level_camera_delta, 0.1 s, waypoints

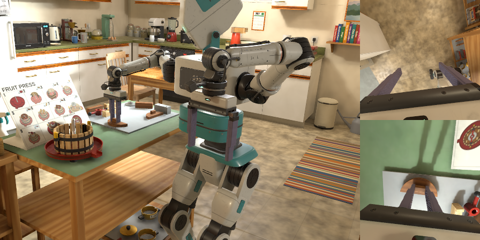R -327 589 1808, 0 100 0, -80 0 61, 34. L 102 386 943, 0 100 0, -72 0 69, 128. Base. Camera 630, 1 30 95, 100 -4 0

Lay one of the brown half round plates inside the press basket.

R500500500500500500490 L501500500 B500500500
